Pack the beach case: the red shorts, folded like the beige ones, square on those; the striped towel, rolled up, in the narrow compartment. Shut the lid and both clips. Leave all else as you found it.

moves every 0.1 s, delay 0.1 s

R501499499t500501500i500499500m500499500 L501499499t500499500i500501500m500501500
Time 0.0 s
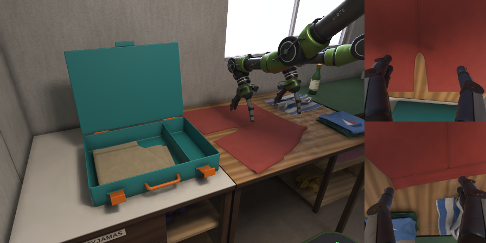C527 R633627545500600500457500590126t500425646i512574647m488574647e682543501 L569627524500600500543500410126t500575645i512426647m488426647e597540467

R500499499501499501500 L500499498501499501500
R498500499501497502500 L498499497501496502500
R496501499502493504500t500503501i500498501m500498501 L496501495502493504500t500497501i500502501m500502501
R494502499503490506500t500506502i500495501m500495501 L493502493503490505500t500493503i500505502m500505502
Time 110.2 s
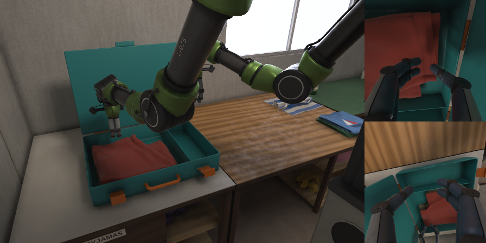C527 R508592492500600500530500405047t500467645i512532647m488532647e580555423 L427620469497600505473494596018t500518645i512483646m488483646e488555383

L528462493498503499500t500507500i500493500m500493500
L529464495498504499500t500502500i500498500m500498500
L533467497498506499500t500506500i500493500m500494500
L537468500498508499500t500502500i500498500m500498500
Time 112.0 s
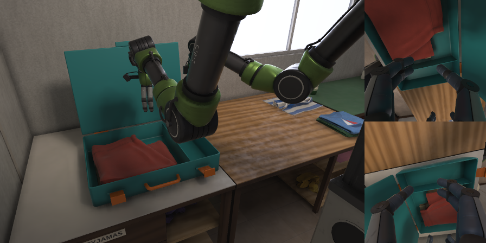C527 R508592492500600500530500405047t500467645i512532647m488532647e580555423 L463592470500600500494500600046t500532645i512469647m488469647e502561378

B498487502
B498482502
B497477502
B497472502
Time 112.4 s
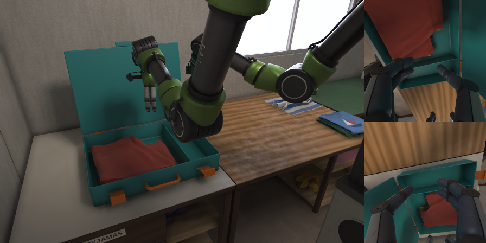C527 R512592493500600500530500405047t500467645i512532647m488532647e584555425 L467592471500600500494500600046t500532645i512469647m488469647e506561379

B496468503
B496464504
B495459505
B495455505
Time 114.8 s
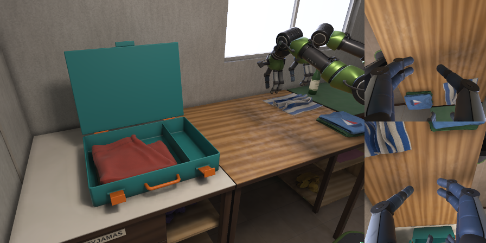C527 R642592544500600500540500409047t500467645i512532647m488532647e721555483 L600592517500600500483500598046t500532645i512469647m488469647e648561430

B492431507
B492433507
B492436507
B493439506
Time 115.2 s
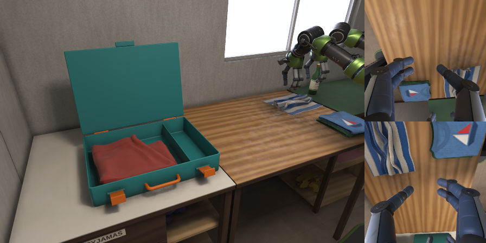C527 R666592555500600500542500409047t500467645i512532647m488532647e746555496 L624592527500600500481500598046t500532645i512469647m488469647e675561441

B493442506
B494446506
B494450505
B494453504
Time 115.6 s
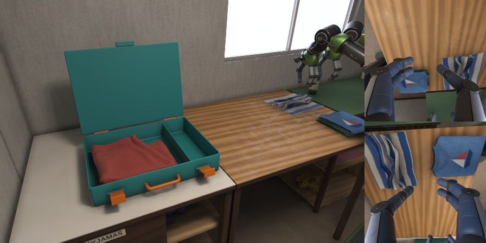C527 R686592565500600500544500410047t500467645i512532647m488532647e768555508 L645591536500600500479500598046t500532645i512469647m488469647e697561451

B495457504
B496461504
B496466504
B496470503
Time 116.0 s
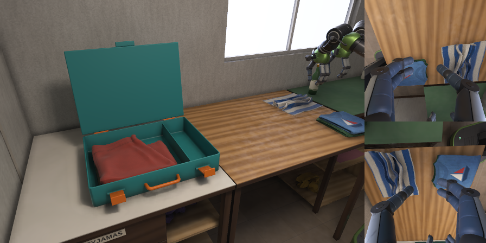C527 R702592572500600500545500411047t500467645i512532647m488532647e783555516 L661591543500600500478500597046t500532645i512469647m488469647e713561459

B497475503
B498479502
B498485502
B498490501
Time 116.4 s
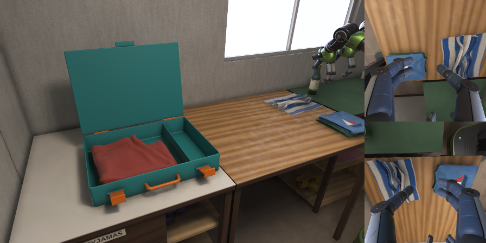C527 R710592577500600500546500411047t500467645i512532647m488532647e793555522 L670591548500600500477500597046t500532645i512469647m488469647e723561464

B499495500
hold
hold
hold
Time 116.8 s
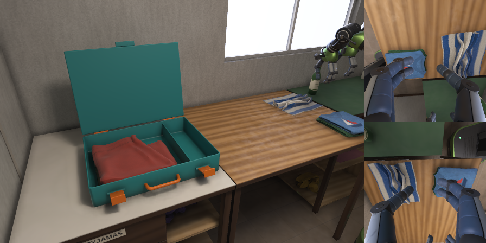C527 R713592578500600500546500411047t500467645i512532647m488532647e795555523 L672591549500600500477500597046t500532645i512469647m488469647e726561465

hold
hold
hold
R502501500 L502500500
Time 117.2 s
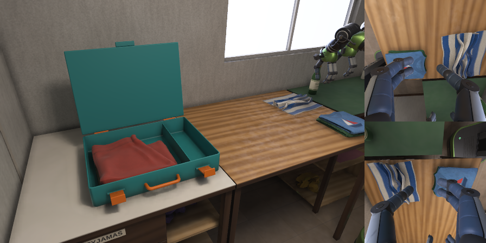C527 R712592578500600500546500411047t500467645i512532647m488532647e795555523 L672592548500600500477500597046t500532645i512469647m488469647e726561465

R501505499e499505501 L501505499e499505501
R501513499e499513501 L501513499e499513501
R501520499e499521501 L501521499e499521501
R501527500e499525501 L501527500e499525501
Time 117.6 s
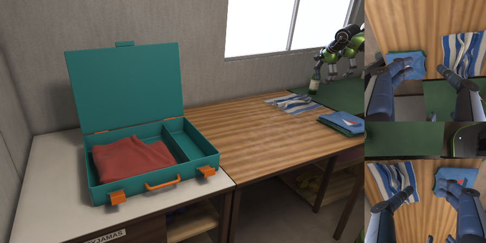C527 R712594578500600500546500411047t500467645i512532647m488532647e795557523 L672594548500600500477500597046t500532645i512469647m488469647e726562465

R501530500e500526501 L501530500e500526501
R501531500e500526501 L501530500e500526500
R501528499e499525501 L501527499e499525501
R501525499e499525501 L501525499e499525501
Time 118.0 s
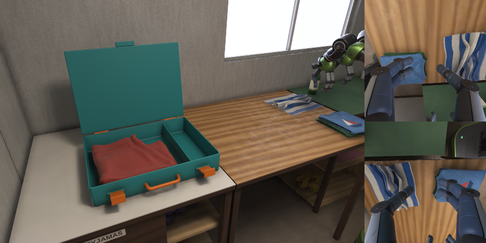C527 R712604578500600500546500411047t500467645i512532647m488532647e795566523 L672604549500600500477500597046t500532645i512469647m488469647e726571464

R501524499e499525501 L501524499e499525501
R501524500e499525501 L501525500e499525501
R501524500e499525501 L501524500e499525502
R502525500e499525501 L501525500e499525501
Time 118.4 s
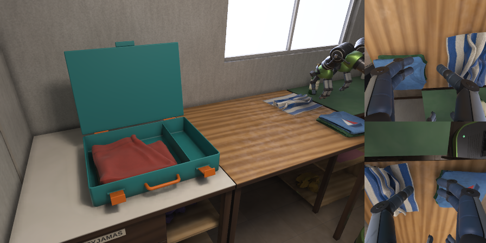C527 R712614578500600500546500411047t500467645i512532647m488532647e795575523 L672613548500600500477500597046t500532645i512469647m488469647e726581464

R502525499e499525501 L501524499e499525501
R501523499e499525501 L501523499e499525501
R501523499e499525501 L501523499e499525501
R501521500e498524501 L501522500e499525502
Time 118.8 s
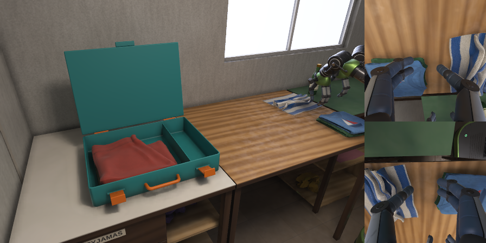C527 R712623578500600500546499411047t500467645i512532647m488532647e795584523 L672622548500600500477500597046t500532645i512469647m488469647e726590464

R501518500e498523502 L501517500e498523503
R501510500e498515502 L501510500e498515503
hold
hold
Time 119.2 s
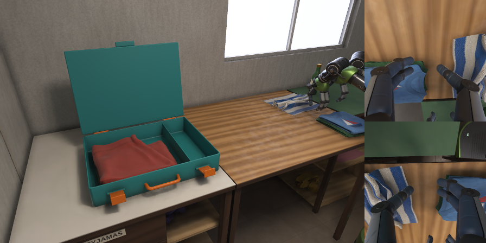C527 R712629578500600500546499411047t500467645i512532647m488532647e795592523 L672629549500600500477500597046t500532645i512469647m488469647e726598465

hold
hold
hold
R499501501i500499499m500499500 L500500502
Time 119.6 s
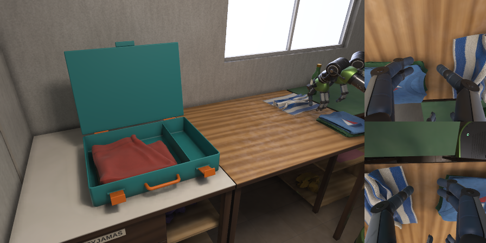C527 R712629578500600500546500411047t500467645i512532647m488532647e795593523 L672629548500600500477500597046t500532645i512469647m488469647e726598465

R498501504 L499500506t500499500i500501500m500501500
R496501507t500504499i500496499m500497499 L497501511
R494501510t500500501i500500501m500499500 L496502515
R491502513t500504500i500497500m500497500 L494503520
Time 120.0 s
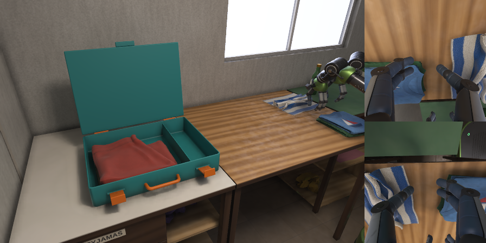C527 R711630580500600500546500411044t500469645i512530646m488530646e794592524 L671629551500600500477500597045t500531645i512469647m488469647e725597466

R490504515t500501500i500499500m500499500 L493504524500499500500
R487505518t500504499i500496499m500497500 L491505529t500496499i500503499m500503499
R486507520t500500501i500500501m500501500 L490507532t500497500i500503500m500503500
R485509522t500503500i500498500m500498500 L489509533t500494499i500505499m500505499
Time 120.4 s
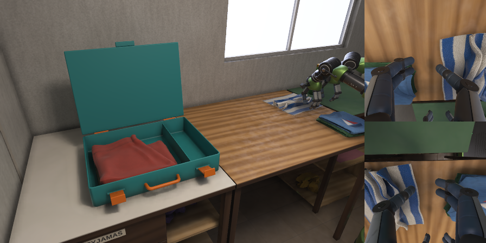C527 R707631585501600499546499411039t500472645i512528646m488528646e790589527 L668631560500600499476501597041t500529645i512471646m488471646e721594472

R486512521t500501500 L489512533500499500500t500499500i500502500m500502500
R487515520500500500500t500505499i500496499m500496500 L490515531t500495499i500504499m500504499
R488519518499500500500t500501500i500499500m500498500 L491518529499498500500t500501501i500501501m500500501
R491522514t500503500i500498500 L493522522499498500500t500498500i500502500m500501500
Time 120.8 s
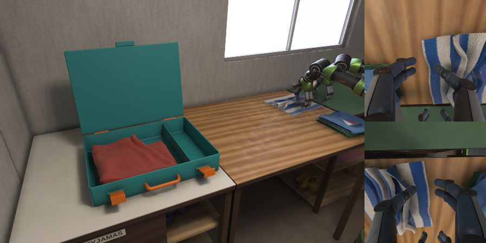C527 R701637594501600499546499411034t500475645i512525646m488526646e783581534 L663637573501600498475502597033t500525645i512475646m488475646e715586484

R494523510499500500500t500498500i500501500 L495523515t500502501i500499501m500499501
R498522505 L498522507500499500500
R500519502i500501500 L500519502i500499500
R501515500 L501515500500500500500
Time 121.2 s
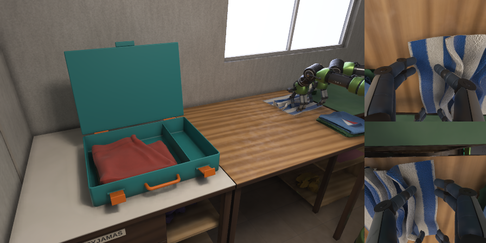C527 R699645597501600498546497411035t500473645i512526646m488526646e780578536 L662644577501600497473503596035t500527645i512474647m488474647e713582488

R501511500 L501511499
L501506500
R502504499t500500501
hold
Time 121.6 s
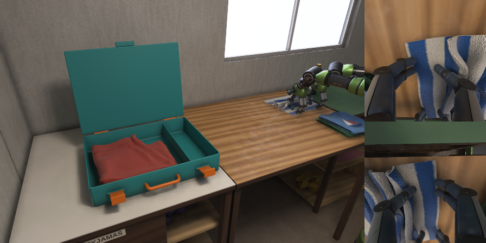C527 R699647597501600498546498411035t500473645i512526646m488526646e779576537 L662647577501600498473502596035t500526645i512474646m488474647e713581489

Rt500503500i500497500m500497500 Lm500501500
Rt500506498i500494499m500494499
R502504499499500499500t500508498i500493499m500493499 Lt500499501i500503500m500503500
R502503499497500499500t500513496i500490497m500490497 L502503498499500499500t500494499i500505499m500506499
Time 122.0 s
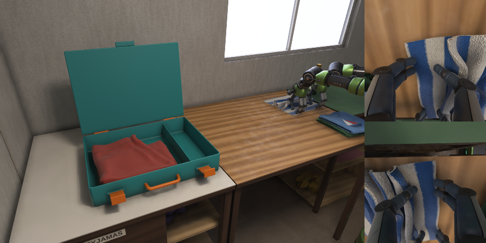C527 R699648597501600499546498411029t500477644i512523646m488522646e779576537 L662647577501600498473502596035t500526645i512474646m488474647e713581489

R502502499496500498500t500512497i500490498m500491498 L502503498498500499500t500486496i500511497m500512497
Rt500506499i500495499m500495499 Lt500482494i500514496m500514496
R501501499498500499500t500500501i500499501m500499501 Lt500490497i500509498m500509498
Rt500497503i500501502 Lt500498500i500503500m500503500
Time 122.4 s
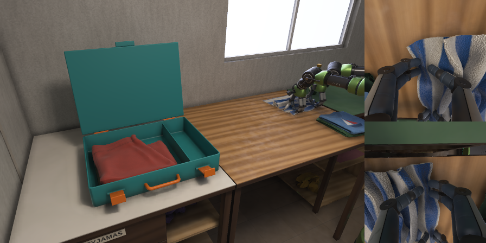C527 R699648597503600495546494411009t500488641i512514644m488514644e778575538 L662648577502600497473504596008t500511641i512485643m488486644e712580490

Rt500496503i500501502m500501502 Lt500503502i500500501m500500501
Rt500495503i500503502m500503502 Lt500505503i500498502m500498502
Rt500492503i500505502m500505502 Lt500508503i500494502m500494502
Rt500491502i500507501m500507501 Lt500510503i500492502m500492502
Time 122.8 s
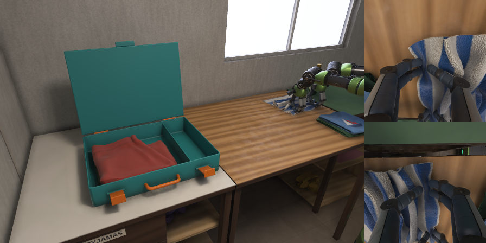C527 R699648597502600495546494411011t500487643i512515645m488515646e777574538 L662648577502600496473504596009t500513643i512486644m488487645e712580490

Rt500490502i500506501 Lt500510503i500493502m500492502
Rt500490502i500506501m500505501 Lt500509503i500494502m500493502
Rt500495502i500502501m500502501 Lt500504502i500497501m500497501
Rt500502500i500497499m500496499 Lt500498500i500502500m500503500
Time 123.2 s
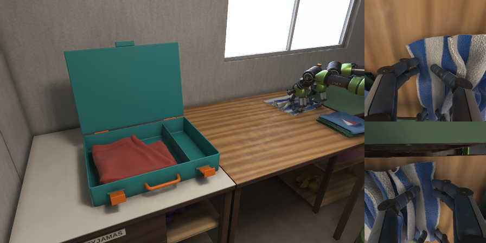C527 R699648597502600495546494411023t500481644i512521646m488521646e777574538 L662647577501600497473504596023t500520645i512479646m488479647e712580490

Rt500509498i500492498m500491498 Lt500493497i500506498m500507498
R502503499t500514495i500487496m500487496 Lt500490496i500509497m500510497
Rt500511496i500491497m500491497 Lt500493498i500506498m500507498
Rt500505499i500495499m500495499 Lt500495499i500505499m500505499
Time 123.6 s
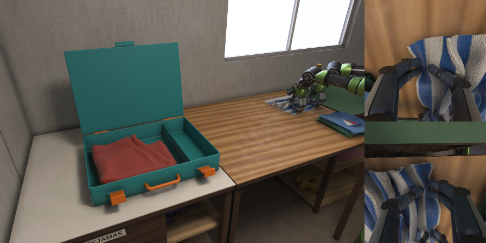C527 R699648597503600495546494411004t500491641i512512644m488512644e777574538 L662648577502600496473504596009t500512642i512485644m488486644e712580490

Rt500501501i500498500m500498500 Lt500493498i500506499m500506499
Rt500502500i500497500m500497500 Lt500491497i500508499m500508498
Rt500507497i500493498m500493498 Lt500488495i500510497m500510496
Rt500510496i500491497m500491497 Lt500488494i500511496m500511496
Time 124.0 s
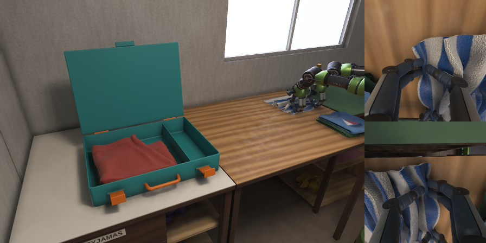C527 R699648597503600494546494411003t500491642i512512644m488511645e777574538 L662648577502600496473504596000t500507641i512490644m488491644e712580490

Rt500514493i500487495m500487495 Lt500487494i500511496m500512496
Rt500515493i500487495m500487495 Li500511496
Ri500487495 Lt500486493i500512495m500512495
Ri500487495m500486494 Lt500485493m500513495
Li500512495
Rt500515492
Lt500485492i500513495m500514494
hold
hold
Lt500484492
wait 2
R501499499 L500499500
R500496499 L500496500i500514494
R500492500i500487495 L500492500
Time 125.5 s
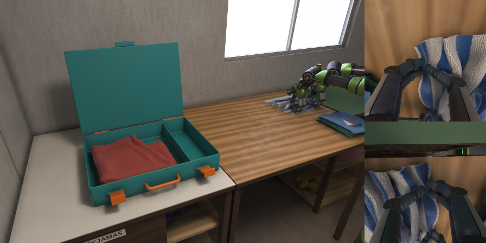C527 R699648597503600494546494411000t500493642i512510644m488510645e777574539 L662648577502600496473504596000t500506642i512491645m488491645e712580490

R500488500 L499487500
R500485500 L499485500m500515494
R500485500i500487494 L500484500
R500487500t500516492m500486494 L500487501
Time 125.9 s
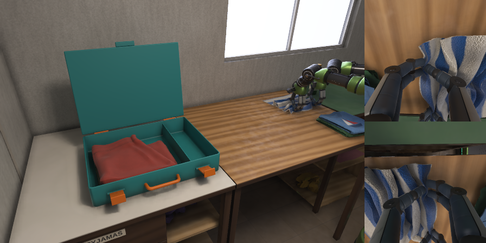C527 R698644597503600494546494411000t500492642i512509644m488510645e778575538 L661644577502600496473504596000t500506642i512492645m488492645e712580490

R500490500 L500490501t500483491m500515493
L500494500
hold
L501498499
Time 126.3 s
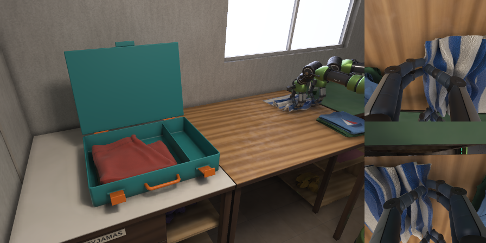C527 R698641597503600494546494411000t500493642i512509644m488510645e778574538 L661641578502600496473504596000t500506642i512492645m488492645e712580490

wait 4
R501496500 L501496500
R501491499e498490502 L501491500e498489503
R501484499e498483502 L501485499e498482503
R502478499e498475502 L501479499e498475503
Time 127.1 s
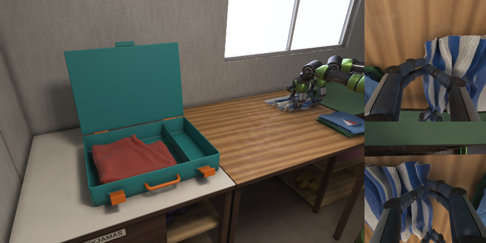C527 R698640597503600494546494411000t500493642i512509644m488510645e778574538 L661639578502600496473504596000t500506642i512492645m488492645e712580490

R502473499e498473502 L502474499e498472502
R502468499e499472502 L502468499e498471502
R501467500e498471502 L501466499e498471502
R501470500e498471502 L501469499e498471502
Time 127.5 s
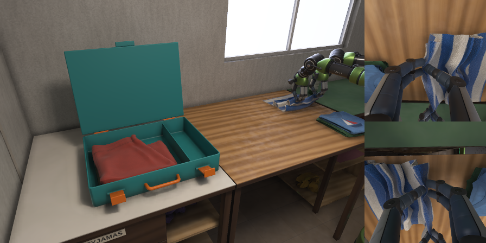C527 R698630597503600494546494411000t500493642i512509644m488510645e778566538 L661630578502600496473504596000t500506642i512492645m488492645e712571490

R501472499e498471502 L501472499e498471503
R502473499e498471502 L501473499e498471503
R502473499e498471502 L501473499e498471503
R502474499e498471502 L501474499e498471503
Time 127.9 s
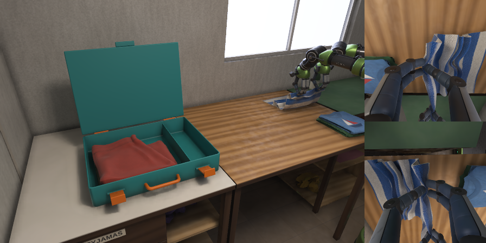C527 R698619597503600494546494411000t500493642i512509644m488510645e778554538 L661619578502600496473504596000t500506642i512492645m488492645e712560490

R501474499e498471502 L501474499e498471503
R501473499e498471502 L502473499e498471503
R501473499e498471502 L501472500e498471503
R501473499e498471502 L501472500e498471503
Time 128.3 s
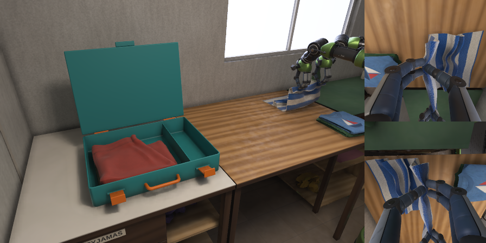C527 R698610597503600494546494411000t500493642i512509644m488510645e778545538 L661610578502600496473504596000t500506642i512492645m488492645e712551490

R502473499e498471502 L501473499e498471503
R502472499e498471502 L502473499e498471503
R502472500e498471502 L502473499e498471503
R501474500e498471502 L502473499e498471503
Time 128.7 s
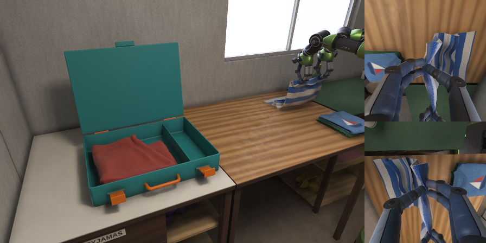C527 R698602597503600494546494411000t500493642i512509644m488510645e778538538 L661602578502600496473504596000t500506642i512492645m488492645e712544490

R501475500e497471502 L501474499e498471503
R501474499e498471502 L501474499e498471503
R502476499e498471502 L501476499e498471503
R502480499e497471502 L501480499e498471503
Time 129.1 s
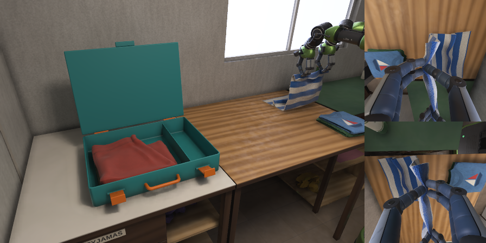C527 R698593598503600494546494411000t500493642i512509644m488510645e778529538 L661593578502600496473504596000t500506642i512492645m488492645e712535490

R502487499e497478502 L502486499e498478503
hold
hold
hold
